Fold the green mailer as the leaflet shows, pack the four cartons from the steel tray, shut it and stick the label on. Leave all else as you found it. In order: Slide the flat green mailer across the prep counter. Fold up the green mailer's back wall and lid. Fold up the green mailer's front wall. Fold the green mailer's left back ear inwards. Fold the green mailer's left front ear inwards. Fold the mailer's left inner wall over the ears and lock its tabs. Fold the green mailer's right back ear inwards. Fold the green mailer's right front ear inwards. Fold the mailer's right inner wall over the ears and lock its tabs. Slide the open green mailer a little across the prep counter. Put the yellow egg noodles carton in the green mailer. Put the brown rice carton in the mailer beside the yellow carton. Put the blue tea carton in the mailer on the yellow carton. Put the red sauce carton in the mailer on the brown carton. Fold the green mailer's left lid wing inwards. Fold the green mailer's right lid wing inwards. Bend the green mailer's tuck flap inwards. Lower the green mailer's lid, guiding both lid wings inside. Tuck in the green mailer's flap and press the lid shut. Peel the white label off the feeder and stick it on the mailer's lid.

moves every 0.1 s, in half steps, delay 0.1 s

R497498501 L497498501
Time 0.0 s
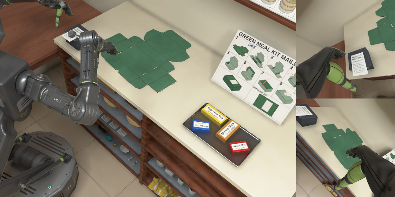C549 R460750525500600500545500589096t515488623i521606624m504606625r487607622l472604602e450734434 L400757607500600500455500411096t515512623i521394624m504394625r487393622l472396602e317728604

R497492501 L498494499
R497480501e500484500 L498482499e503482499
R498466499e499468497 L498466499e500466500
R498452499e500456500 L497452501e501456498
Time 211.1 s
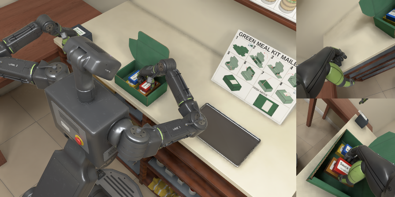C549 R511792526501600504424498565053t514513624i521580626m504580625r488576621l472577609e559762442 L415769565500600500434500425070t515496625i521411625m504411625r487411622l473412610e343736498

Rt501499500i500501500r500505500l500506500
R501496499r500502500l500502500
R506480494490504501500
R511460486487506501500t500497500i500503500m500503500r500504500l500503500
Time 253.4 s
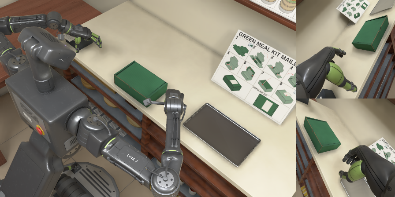C549 R535767471502598521514479597029t515525625i521569626m504569625r488570622l473572609e523733363 L437767564519598505404520480096t515512623i524394624m507394625r490460566l479461560e329732547

B483520499
B476528499
B469534499
B464540498
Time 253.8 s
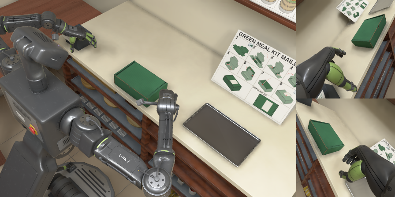C549 R523767471502598521515479597029t515525625i521569626m504569625r488570622l473572609e508733363 L425767564519598505404520480096t515512623i524394624m507394625r490460566l479461560e314732548

B460545498
B457548498
B456549498
B456550498
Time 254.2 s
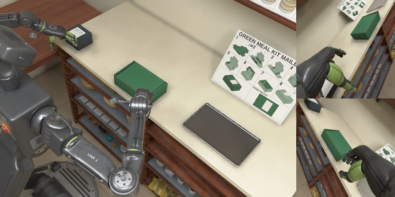C549 R497767471502598521515479597029t515525625i521569626m504569625r488570622l473572609e480733363 L399767565519598505404520481096t515512623i524394624m507394625r490460566l479461560e288732549

B456549498
B458547498
B462543498
B467538498
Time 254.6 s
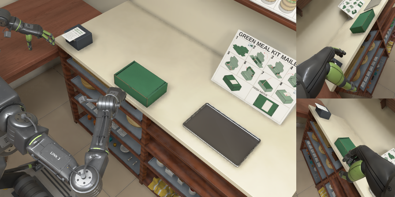C549 R471767471503598520516479597029t515525625i521569626m504569625r488570622l473572609e458733363 L374767565520598504404520481096t515512623i524394624m507394625r490460566l479461560e267732551

B472532499
B477525499
B484518499
B492509500
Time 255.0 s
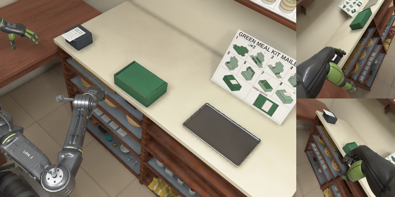C549 R452766472503598520516479597029t515525625i521569626m504569625r488570622l473572609e439733364 L355767566520598504404520481096t515512623i524394624m507394625r490460566l479461560e249732552

hold
hold
hold
hold
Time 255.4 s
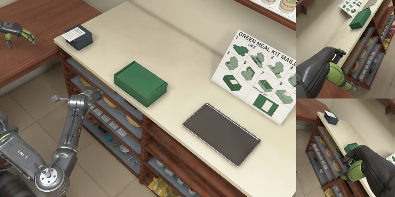C549 R450767472503598520516479596029t515525625i521569626m504569625r488570622l473572609e436733364 L354767566519598504404520482096t515512623i524394624m507394625r490460566l479461560e246732552

hold
hold
hold
hold
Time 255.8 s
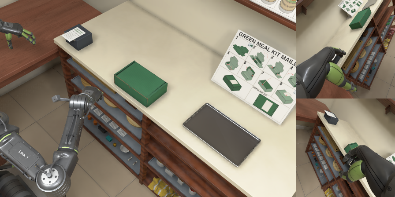C549 R450767472503598520516479597029t515525625i521569626m504569625r488570622l473572609e436733364 L353767566520598504404520482096t515512623i524394624m507394625r490460566l479461560e246732552

hold
hold
E502500
E518500
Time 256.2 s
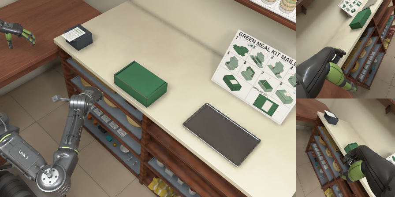C549 R450767472503598520516479597029t515525625i521569626m504569625r488570622l473572609e436733364 L353767566520598504404520482096t515512623i524394624m507394625r490460566l479461560e246732552

E545500
E570500
E577500
E561500
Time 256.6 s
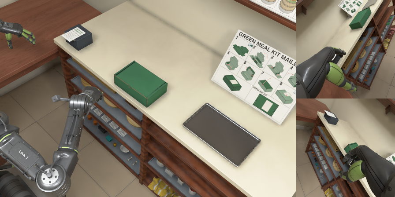C549 R450767472503598520516479597029t515525625i521569626m504569625r488570622l473572609e436733364 L353767566520598504404520482096t515512623i524394624m507394625r490460566l479461560e246732552

hold
hold
hold
hold
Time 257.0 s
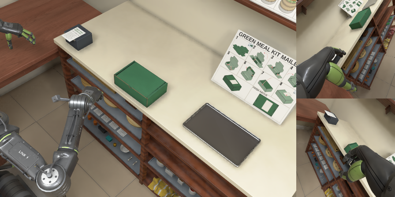C549 R450767472503598520516479597029t515525625i521569626m504569625r488570622l473572609e436733364 L353767566520598504404520482096t515512623i524394624m507394625r490460566l479461560e246732552

hold
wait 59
L524510516508490492500t500484502i500514501m500510500
L550520530516480482500t500483502i500516501m500512500
L563524534519478479500t500485501i500513500m500512500
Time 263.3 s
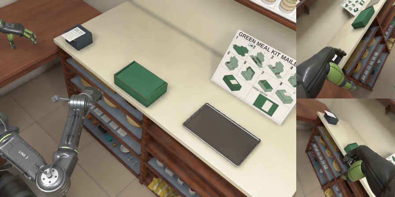C549 R450767472503598521516479596029t515525625i521569626m504569625r488570622l473572609e436733364 L357768569523597509406524477088t515504624i524403626m507400625r490460566l479461560e247732553

L563522534521478478500t500490500i500511500m500512500
L560522533521478478500t500489500i500513500m500512500
L555518531520478476500t500487500i500513500m500512500
L550516530520478476500t500489500i500511500m500512500
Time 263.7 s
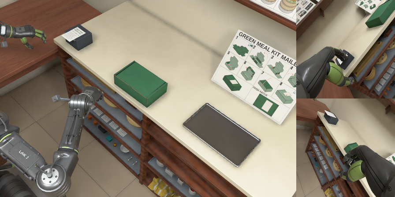C549 R450767472503598520516479597029t515525625i521569626m504569625r488570622l473572609e436733364 L372774578536589530417545467052t515486625i524422625m507417625r490460566l479461560e258737560

L548514529521478478500t500492500i500505500m500511500
L545512528521476478500t500498500i500503500m500505500
L542510527520476476500t500501500
L535510526520478476500t501494499i500505500m500503499r500500499l500500499e552544510
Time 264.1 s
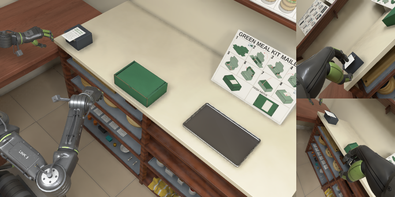C549 R450767472503598520516479597029t515525625i521569626m504569625r488570622l473572609e436733364 L382776585543576548432563461039t515480625i524427625m507426625r490460566l479461560e269747564

L532510523521478478500t500499500i500501500m500501500r499500500l499500500
L528508518519478479500t500493498i500503499m500504499r500500499l500500499
L522508516519478479500t500501500i500498500m500500501r500500501l500500501
L520510515519478479500
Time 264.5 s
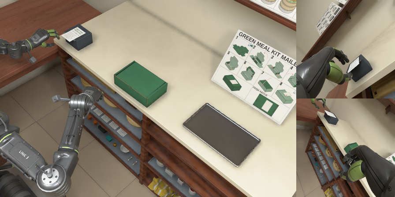C549 R450767472503598520516479597029t515525625i521569626m504569625r488570622l473572609e436733364 L388778590545561565450578462030t515475624i524430625m507429625r490460566l479461559e279756564

L519514514520478480500
L516524511517482484500
L512534508513486485500m500500499
L504524505
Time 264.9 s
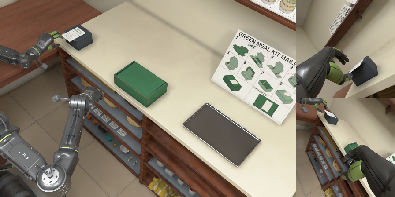C549 R450767472503598520516479597029t515525625i521569626m504569625r488570622l473572609e436733364 L392783593542547578466588466035t515478624i524428625m507428626r490460567l479461560e289767562

L500508500
L497498499500498500500
L497498499e503494503
hold
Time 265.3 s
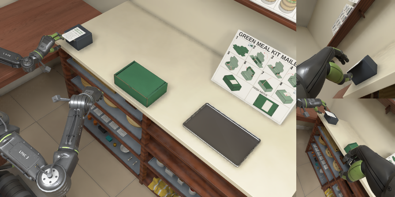C549 R450767472503598521516479596029t515525625i521569626m504569625r488570622l473572609e436733364 L392784593541546579467588466035t515478624i524428625m507428625r490460567l479461560e290768561

hold
L512506527
L523514553t500495500i500505500m500504500
L524512551
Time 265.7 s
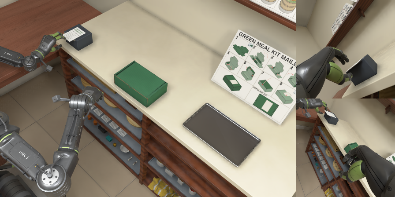C549 R450767472503598520516479597029t515525625i521569626m504569625r488570622l473572609e436733364 L394786598541546579467588466035t515478624i524428625m507428625r490460567l479461560e291767562

L516504537i500505500m500504500
L512500527t500498500i500501500m500501500r500500499l500500499
L509500520t500492498i499504499m500503499r500500498l500500498
L503498512t500497500i500502500m500501500r500500499l500500499
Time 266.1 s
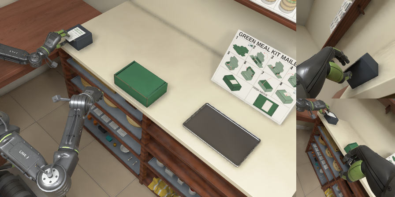C549 R450767472503598520516479597029t515525625i521569626m504569625r488570622l473572609e436733364 L399788606541546579467588466023t515471624i524434625m506433625r490460566l478461559e296768562

Lt500501500i500499500
L498498501i500498501m500500501r500500501l500500501
Lt500497500i500504500m500504500
Lt500496500
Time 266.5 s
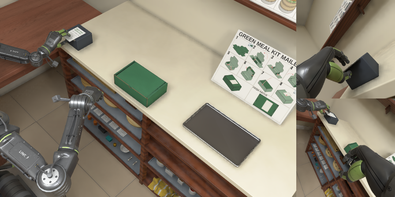C549 R450767472503598520516479597029t515525625i521569626m504569625r488570622l473572609e436733364 L399787607541546579467588466022t515471624i524435626m507434625r490460566l478461559e296768562

Li500506500m500505500
Lt500497500i500505500m500504500
Lt500497500i500505500m500504500
Li500506500m500505500
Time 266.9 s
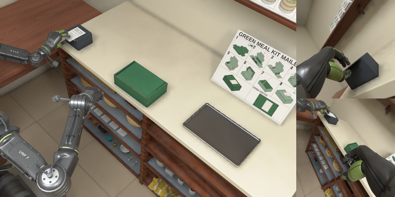C549 R450767472503598520516479597029t515525625i521569626m504569625r488570622l473572609e436733364 L399788607541546579467588466011t516467624i524441626m506440625r490460566l478461560e296768562

Lt499497500i500505500m500504500
Lt499497500i500501499m500505500
Lt500497500i500500499m500505500
Lt500496500m500505500
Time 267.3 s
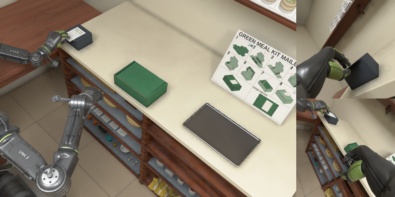C549 R450767472503598520516479597029t515525625i521569626m504569625r488570622l473572609e436733364 L399787607541546579467588466004t515463624i524444626m507445625r490460566l478461560e296768562

Lt500496500m500501500
Lt500495500
Lt501495498i499503499m499504498r500500499
Lt501489495i499506498m499508496r500500497l501500497
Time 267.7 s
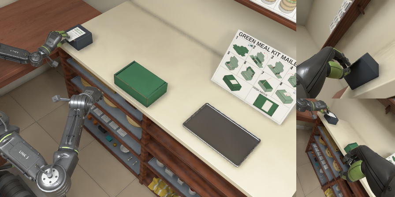C549 R450767472503598521516479597029t515525625i521569626m504569625r488570622l473572609e436733364 L399787607541546579467588466001t515461625i524444625m507446626r490460566l478461560e296768562

Lt502484493i498508497m499511495
Lt502486494r500500497
Lr500500497l501499498
Lr500500497l501499498
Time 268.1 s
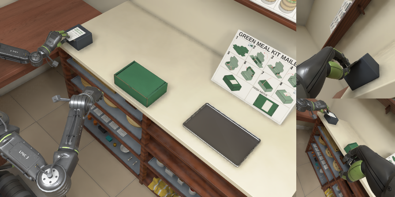C549 R450767472503598521516479596029t515525625i521569626m504569625r488570622l473572609e436733364 L399787607541545579467588467000t515459623i523445625m506446626r490460563l479461557e296768562

Lr500500497l500500498
L495500498r500500497l500500498
L488492488e489490505
L479482477t501488496r500499498l500499498e481486506
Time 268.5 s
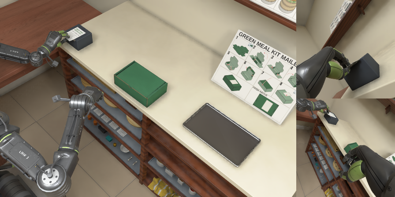C549 R450767472503598520516479597029t515525625i521569626m504569625r488570622l473572609e436733364 L399787607541545579467588467000t515459623i523446625m507447626r491460559l479460554e296768562

L474472466
L475466467
L478454466r499499499l500499498
L481444462
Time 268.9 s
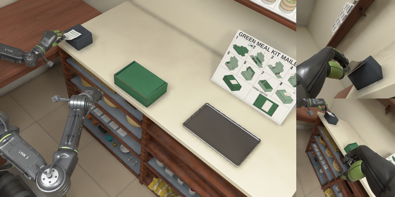C549 R450767472503598521516479596029t515525625i521569626m504569625r488570622l473572609e436733364 L393779599541546579467588466000t516458623i523446624m506449625r490459557l479459552e290764563

L484434459
L483430457t500488495m499507496r500499499e491476508
L483430455e493474510
L483434457e497480508
